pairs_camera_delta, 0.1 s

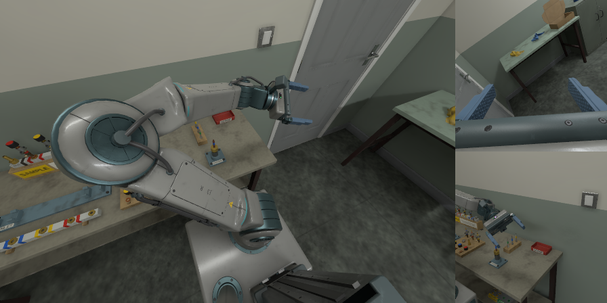R 253 -152 495, 97 7 23, -2 97 -22, 110. Camera 665, 0 -60 -80

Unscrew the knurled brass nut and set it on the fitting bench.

position x=-8 y=+10 z=+32 rotation rx=+1.5 ry=-2.7 rz=+3.9
